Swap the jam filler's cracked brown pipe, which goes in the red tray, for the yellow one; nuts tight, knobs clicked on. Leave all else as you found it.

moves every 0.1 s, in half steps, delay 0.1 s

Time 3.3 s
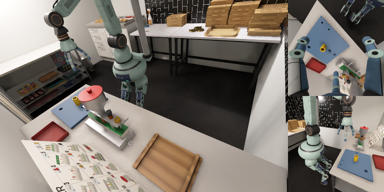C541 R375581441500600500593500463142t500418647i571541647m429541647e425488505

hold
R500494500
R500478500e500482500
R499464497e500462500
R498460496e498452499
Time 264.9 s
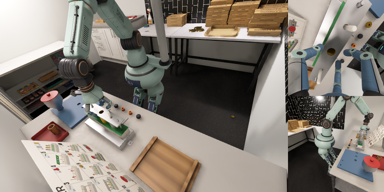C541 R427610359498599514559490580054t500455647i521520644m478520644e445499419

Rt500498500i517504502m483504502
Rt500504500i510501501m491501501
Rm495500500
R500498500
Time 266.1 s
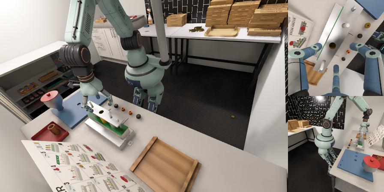C541 R428600358492599507560499580082t500451647i542525647m458525646e448494426

hold
hold
hold
R499484502498506496500
R497468505494516494500
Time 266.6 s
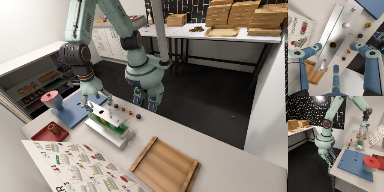C541 R428600358492599506560500580082t500451647i542525647m458525646e449493427

R491458527491530492500
R485460554492544491500t500506500i495497500m505497500
R477484579494546494500t500512500i490494500m510494500
R472514592497542498500t500512500i490494500m510494500
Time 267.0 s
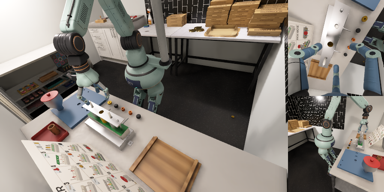C541 R427593362497600502572501569082t500451647i542525647m458525646e449488436

R471530599500542500500t500512500i490493500m510494500
R473530600502542501500t500511500i490494500m510494500
R472532601502544501500t500503499i496497499m504498499
R473538600500544500500t500508498i489494497m510494497
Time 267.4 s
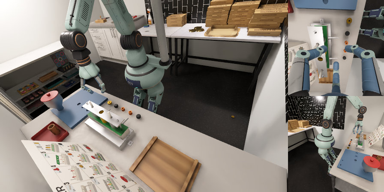C541 R420597384499600500592501538051t500467647i529517647m471517646e450483448

R475552587500542500500t500502500i497499499m502499500
R477566577502538501500t500508498i491495497m508495498
R483584557502522501500t500500501i502501501m499500501
R490594538t500504499i495497499m505497499
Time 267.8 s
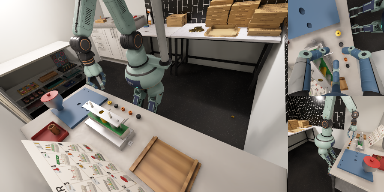C541 R415608404499600500600501507037t500473646i522513645m477514645e449482452

R495598520t500497502i504502502m497501502
R498592508t500498501
R499568502
R502544501
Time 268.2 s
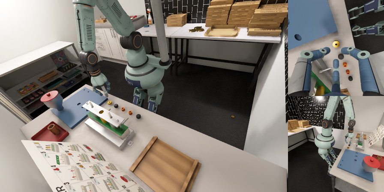C541 R413626409500600500600500504034t500474646i521512645m478513646e438489440

R502520501
hold
hold
hold
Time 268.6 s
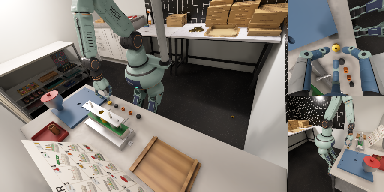C541 R413635410499600500600501504039t500472647i524514646m476514647e435492436

hold
R500514500
R500528500
R500536500
R500540500
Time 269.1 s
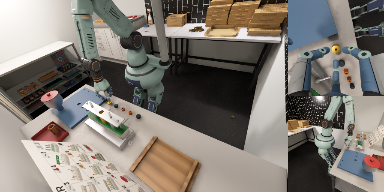C541 R413638410499600500600501504039t500472647i524514646m476514647e433494433

R499536502
R499526502
R500514500
hold
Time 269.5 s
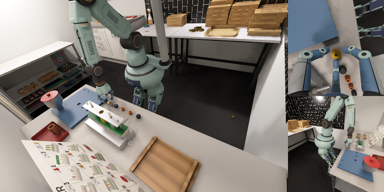C541 R413645410499600501600501504039t500472647i524514646m476513647e428499428

hold
Rt500505500i496498500m505498500
hold
Rt500505500i496498500m505498500
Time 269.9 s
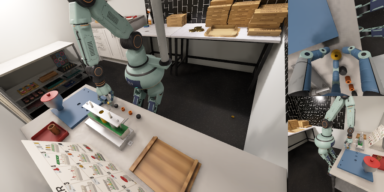C541 R413646409499600500600501504035t500475647i522513646m478513647e428500428

Rt500505500i496498500m505497500
Rt500505500i496498500m505497500
Rt500505500i496498500m505497500
Rt500502499i497498499m504497498
Rt500508496i489493495m512493494
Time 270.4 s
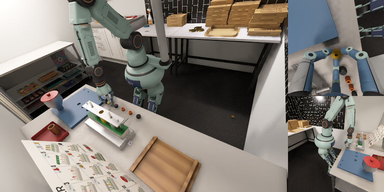C541 R413646409499600500600501504026t500480647i519511647m482511648e428500428

Rt500514493i482489490m519489489
Rt500516492i480489488m521488487
Rm520488488
Rm519488488
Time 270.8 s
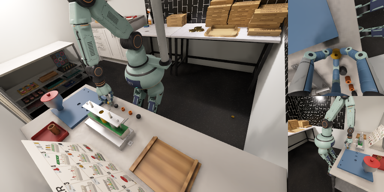C541 R413646409499600500600501504023t500481646i518510646m484510646e428500428

hold
hold
R500486500
R500468500
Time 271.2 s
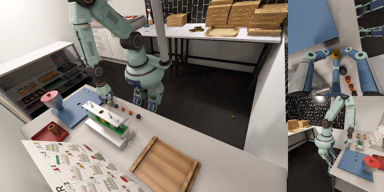C541 R413646409499600500600501504023t500481646i517510646m484510646e428500428

R500448500
R500432500
R500416500
R499404497
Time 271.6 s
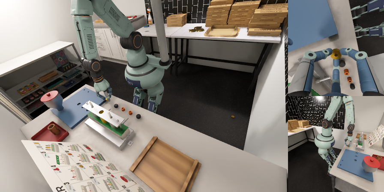C541 R413635410499600500600501504023t500481646i517510646m484510646e434493435

R498400492
R496402484i482489490
R489414466
R482422448
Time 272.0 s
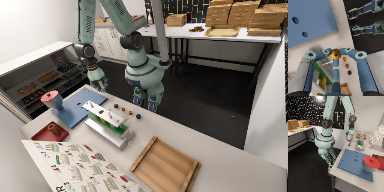C541 R413614408499600500600501504023t500481646i517510646m484510646e446483450

R474436429
R471452419
R469466410
R469474410
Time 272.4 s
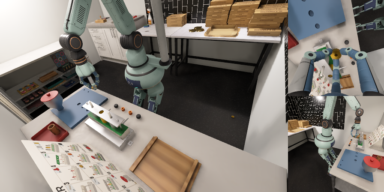C541 R408599394499600501600501504023t500481646i517510646m484510646e447483450

R472486417t500516492m518487489
R475496430
R484512456
R494524483
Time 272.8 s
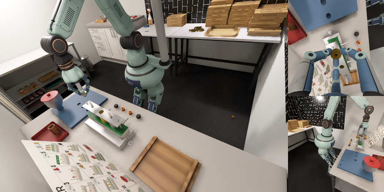C541 R402596376499600501600501504023t500481646i517510646m483509646e441489439

R499518497
Ri483488490
hold
hold
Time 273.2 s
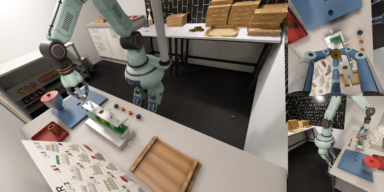C541 R401599374499600501600501504023t500481646i517510646m483509646e440490436

hold
R500502500
R498506499
R499510497
R501512498
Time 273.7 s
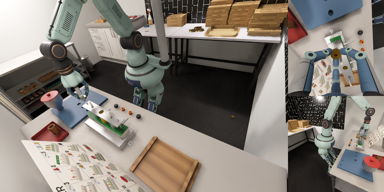C541 R401600374499600500600501504023t500481646i517510646m484509646e439491436

R500512500
R500510500
R500510500
R500510500
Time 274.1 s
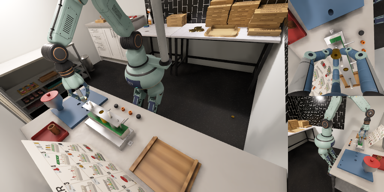C541 R401602374499600500600501504023t500481646i517510646m484509646e439491435

R500512500
R500512500
R500510500
R500510500
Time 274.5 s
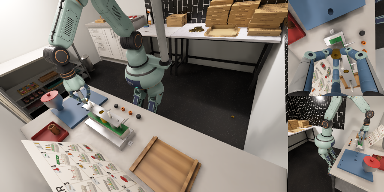C541 R401605374499600500600501504023t500481646i517510646m484509646e438492434

R500510500
R500512500
R500512500
R500512500
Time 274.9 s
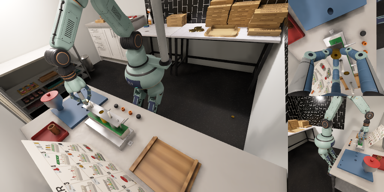C541 R401607374499600500600501504023t500481646i517510646m484509646e437493433

Ri484488490m517488489
R500500500t500515493m517488490
Rt500516492i483488490m518487489
hold
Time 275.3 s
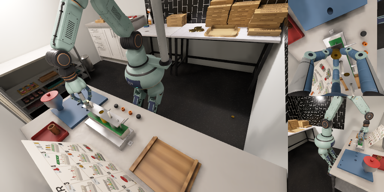C541 R401608374499600500600501504023t500481646i517510646m484509646e437493432

Rm517487489
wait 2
R498500499500538500500
R498500499500574500500t500515492i484488490m516488490
R498500499500586500500t500515493i484489491m515488491
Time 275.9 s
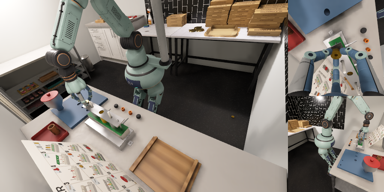C541 R401608374499600501599501485023t500481646i518509646m484510646e437493432

R497500501500588500500
R497500501499588502500t500514494i485490492m514488492
R497502501499588502500
R497500501498588499500m513488492
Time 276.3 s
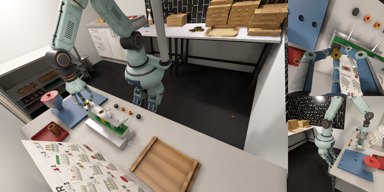C541 R401608374499600501575501434023t500481646i518509646m484510646e437493432

R496500502498580499500i485491492
R497502501500550500500
R497502501502520501500t500510495i489493494m510491494
Rt500503498i496497498m503497498
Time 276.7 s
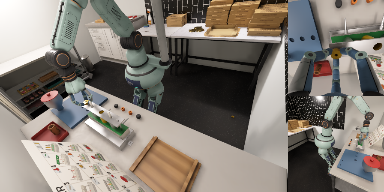C541 R401608374500600500529500404023t500481646i518510646m484510646e437493432

Rt500499500i501500500m499500500
Rt500497500i502501500m497501500
Rt500495500i503502500m496502500
hold
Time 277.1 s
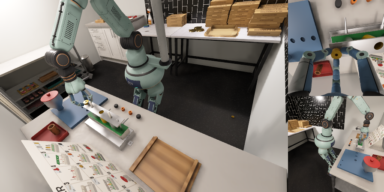C541 R400608374500600501527501404027t500479646i521511646m483511647e437493432

Ri502501500
hold
R500496500i500501500m498501500
R502482501
R504468500500494500500t500505500i495498500m505497500
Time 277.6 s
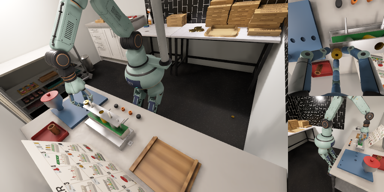C541 R400608374500600501528501404034t500475646i523512646m479513646e437493432

R503474502500466500500t500511500i490495500m510494500
R502488501500436500500i490494500m510494500
R500498500500424500500t500501500i497499499m502498499
R500500500501422498500t500505498i492495496m508495496
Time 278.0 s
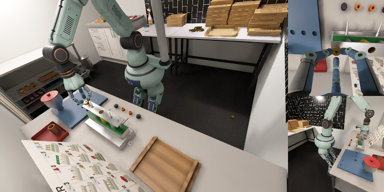C541 R401603374499600500551501414018t500484646i516509647m486509647e439492434

R500500500501420498500t500501500i498499499m502498499
R500500500500420500500t500507498i492495497m508495497
R500500500500420500500t500509496i489494494m511494494
R500500500500420500500t500510495i487493493m513493493
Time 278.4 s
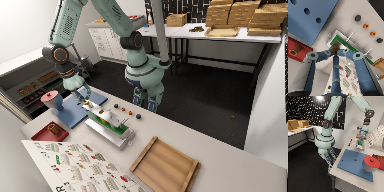C541 R401603374499600500590501457008t500487645i510506645m491505645e438491435

R500500500500422500500t500497502i503502502m497502502
R500500500501420498500t500497502i503502502m498502502
R500500500501420498500t500496503i504503503m496502503
R500500500500422500500t500503499i496498499m504498499
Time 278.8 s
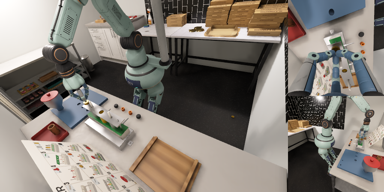C541 R401603374500600500599500516003t500489645i508504644m493504644e438492434

R500500500500422500500t500501500i500500501m501500500
R500500500500426500500t500499501i502501502m497502502
R500500500500454500500m495503502
R500500500500484500500
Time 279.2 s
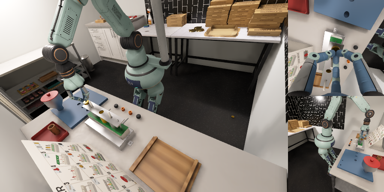C541 R401603374500600500573500568004t500489645i509505645m493504645e438492434

hold
hold
R499512502
R499524502500510500500
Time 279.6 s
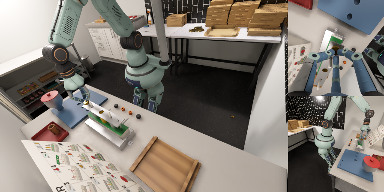C541 R401603374499600500568500573009t500487647i511506647m489507647e439491435

R500520500500550500500
R500512500500594500500
R498512499500616500500
R498512499500620500500i500501500
